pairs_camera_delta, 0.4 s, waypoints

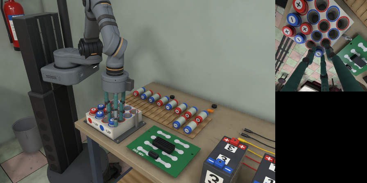R -90 112 844, -4 90 43, 78 -24 58, 38. Base. Camera 563, 0 -89 -46

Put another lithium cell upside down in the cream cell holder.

position x=+1 y=+2 z=+2 rotation rx=+1.4 ry=+0.8 rz=-1.3 grip=-10
